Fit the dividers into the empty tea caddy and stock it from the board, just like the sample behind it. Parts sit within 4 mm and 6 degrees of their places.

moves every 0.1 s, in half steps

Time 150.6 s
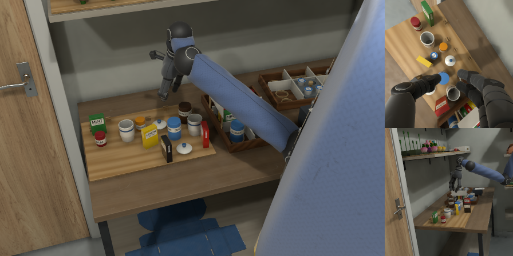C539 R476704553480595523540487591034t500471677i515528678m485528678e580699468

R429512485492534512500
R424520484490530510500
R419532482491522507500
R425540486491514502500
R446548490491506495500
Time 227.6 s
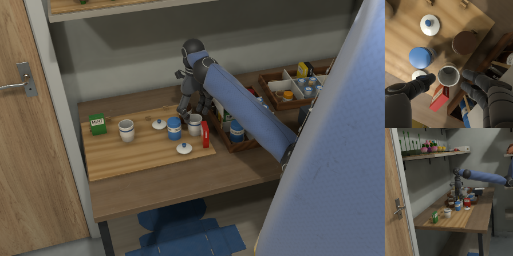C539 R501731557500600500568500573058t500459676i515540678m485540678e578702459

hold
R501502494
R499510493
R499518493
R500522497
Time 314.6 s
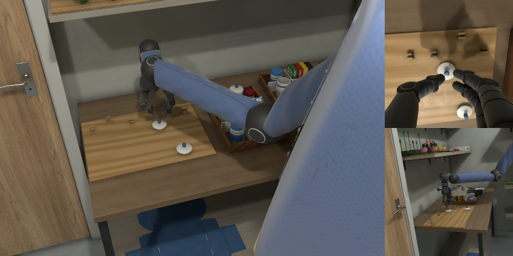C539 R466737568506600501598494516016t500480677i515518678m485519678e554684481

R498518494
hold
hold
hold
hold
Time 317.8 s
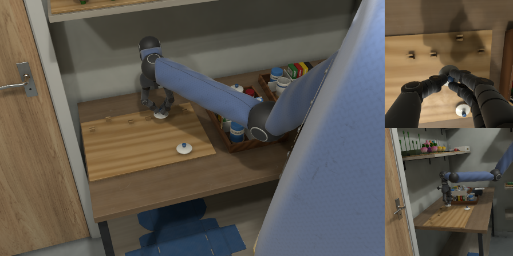C539 R467733568506600502598494517001t500486677i515511678m485510677e557684484

R548446554
R561458567
R569474573
R575484575
R580488575
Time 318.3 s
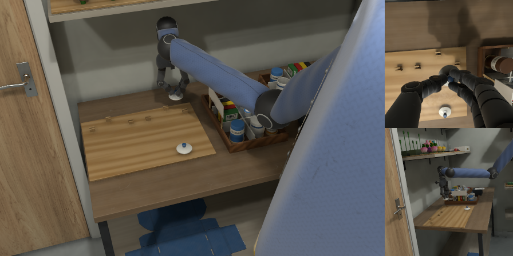C539 R482723585506600501598494517001t500486677i515511678m485510677e563680493

R581488573
R583490569
R586490567
R591490563
R592490557
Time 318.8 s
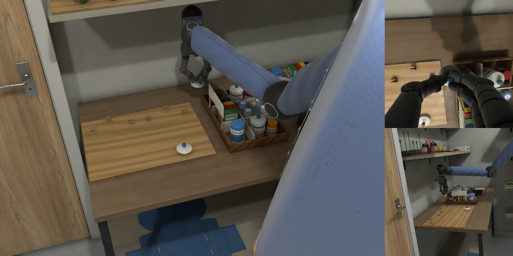C539 R504721604506600501598494516001t500486677i515511678m485510677e570677500

R597490551
R599490544
R604490537
R605490532
R607490525
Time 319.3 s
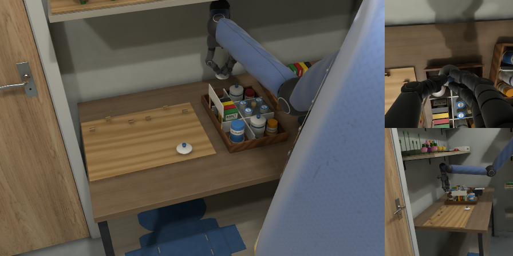C539 R529720617506600501598494516001t500486677i515511678m485510677e582677504

R607490519
R608490514
R611492508e546510494
R611490504
R610490500
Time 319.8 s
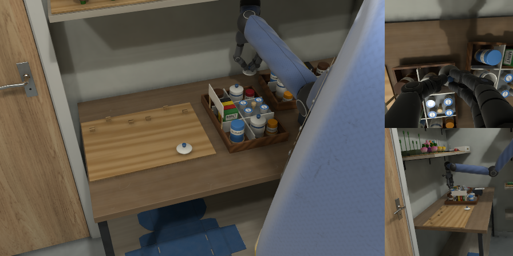C539 R558719622506600501598494516001t500486677i515511678m485510677e596680502

R612490496
R610492494
R602496493
R589506490
R569516491
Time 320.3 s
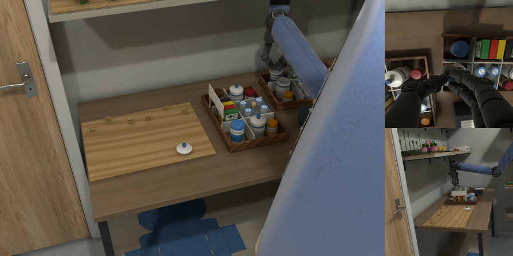C539 R588718621505600502598494516001t500486677i515511678m485510677e609683498

R551524493
R527528496
R512524496
R502512496
hold
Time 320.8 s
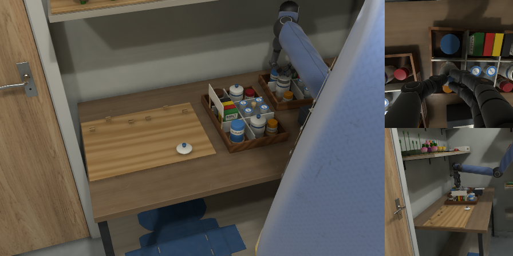C539 R595725621506600501598494516001t500486677i515511678m485510677e611685495

R500496497
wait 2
R499498496
R501500494
R501502494
R500504497
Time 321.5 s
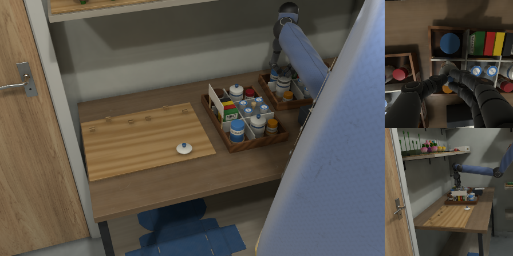C539 R595726621506600501598494516001t500486677i515511678m485510677e611685495

R500506497
R500506497
R500504497
R500504497502500499500
R500504497
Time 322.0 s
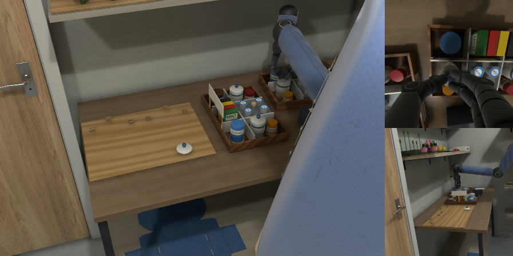C539 R595729621506600501598493516001t500486677i515511678m485510677e610686494

R500506497
hold
R500496497
hold
hold
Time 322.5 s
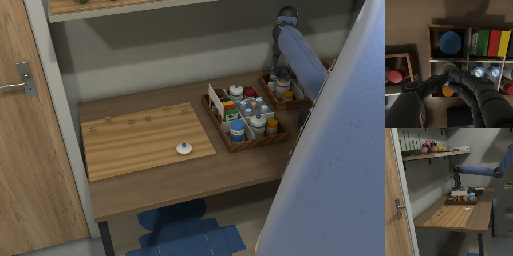C539 R595729621507600502598493516001t500486677i515511678m485509677e610686494

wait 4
Rt500503499i500498499m500500499
Rt500499499i500503499m500504500
Rt500495500i500507500m500508501
Rt500494500i500507500m500508501
Ri500506501m500507501
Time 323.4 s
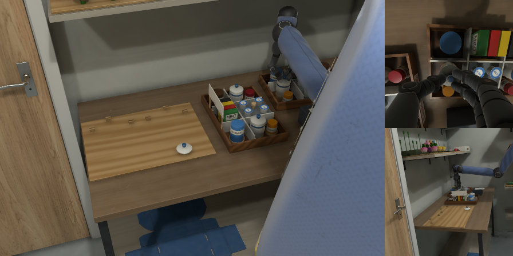C539 R595730621507600502598493516013t500481676i515517678m485517678e610686494

Ri500503500m500503500
Ri500501500
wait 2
R497478492506500501500
R493460488510500500500
R481450477511498501500
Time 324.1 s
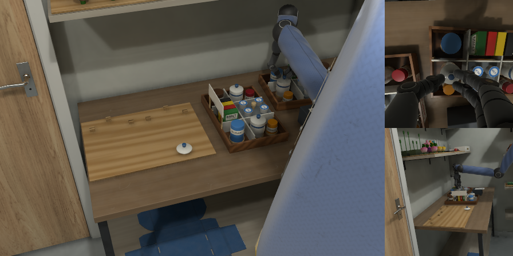C539 R594726620507600505598493516016t500480677i515519678m485519678e611687492

R468454466508498501500
R451466455508496501500
R438476445508494501500
R426482433510490503500
R420480425510490503500
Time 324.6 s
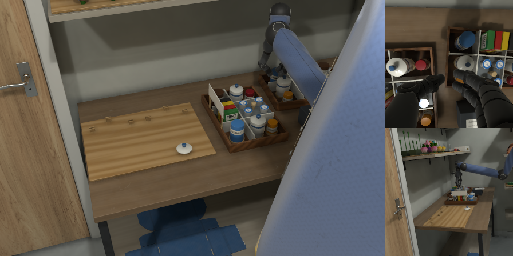C539 R581718608505599515598492520016t500480676i515519678m485519678e614693483

R417482421510490503500
R416480424510490503500
R416480424508488504500
R416480424507488505500
R415480425505488506500
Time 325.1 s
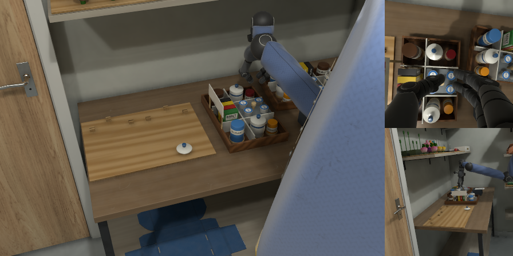C539 R561714590502597523596492528016t500480677i515519678m485519678e616699471

R413480423504488505500
R415480422504490505500
R416478424504490505500
R416480424504488505500
R416480424502488506500
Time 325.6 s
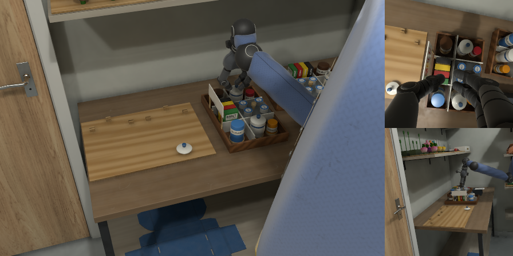C539 R536709569495596528592493538016t500480677i515519678m485519678e617701466

R416480424501488504500
R415480425498488504500
R416488426498490504500
R415498425498490504500
R415508425498488504500
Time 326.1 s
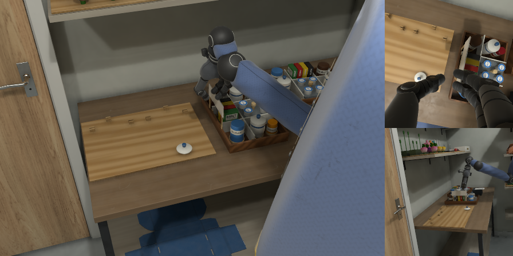C539 R516706551490596528589496546016t500480677i515519678m485519678e612702466

R416518426495488504500
R421528430495490504500
R429538436496494501500
R445546450494496499500
R463550466492498499500
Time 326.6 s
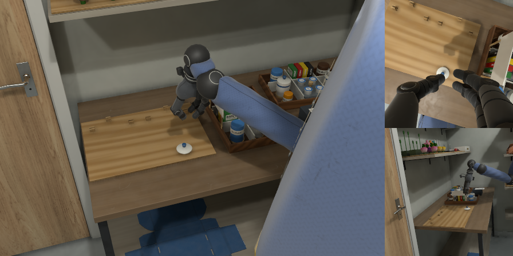C539 R495715533488596524585498553016t500480677i515519678m485519678e604704461

R481562482487500493500
R489574493482500484500
R494578499481500482500
R497572500481502482500
R500558497484502487500
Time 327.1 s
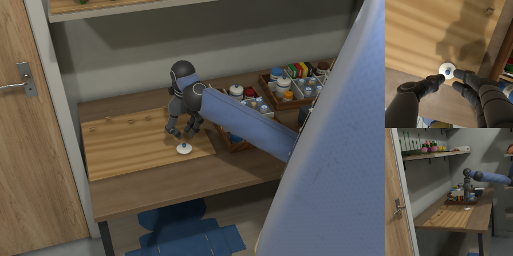C539 R492734531500600508585496553016t500480677i515519678m485519678e594705458

R502540499490500490500
R502522496495500494500
hold
R500496500500500500500
hold
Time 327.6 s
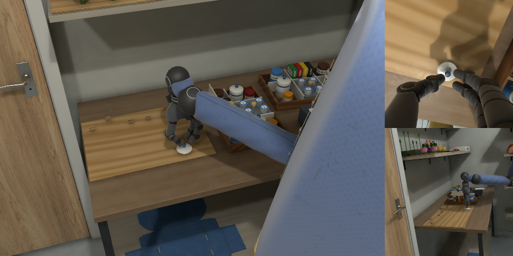C539 R492740531505600503585494553016t500480677i515519678m485519678e591704458

hold
R498502497
R496510498
R496520498
R499524498
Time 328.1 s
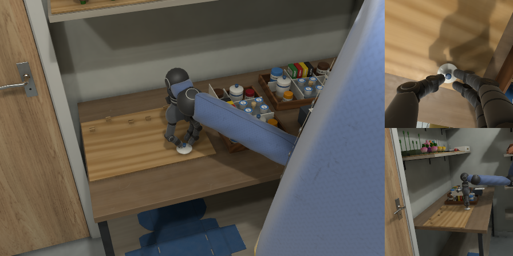C539 R491743531505600503585494553016t500480677i515519678m485519678e590705457

R500514497
hold
hold
R502498499t500505500i500495500m500496500
hold
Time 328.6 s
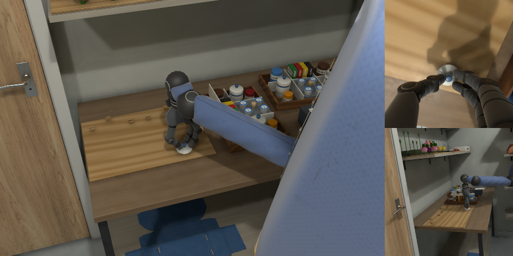C539 R491745531505600503585494553015t500481677i515518678m485518678e590705456

Rt500505500i500495500m500496500
Rt500505500i500495500m500495500
Rt500505500i500495500
Rt500499500i500498500m500495500
Ri500500499m500495500
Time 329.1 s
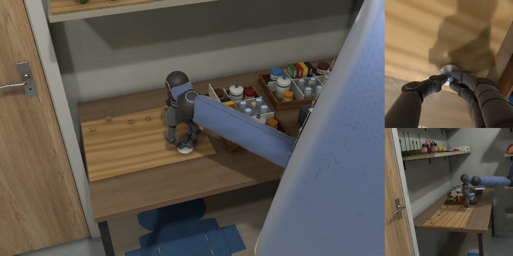C539 R491745531505600503585494553004t500485677i515513679m485511678e590705456

Rt500499499m500495500
Rt500505498i500497499m500500499
Rt500507498i500495499m500499499
hold
Ri500497499
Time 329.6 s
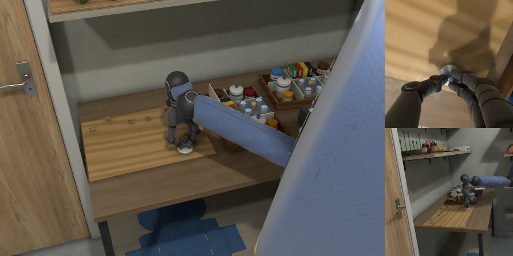C539 R491745531505600503585494553002t500487677i515512678m485510678e590705456

Rt500504499
hold
hold
R502478496504500502500
R502456496508500507500
R502428496514500514500
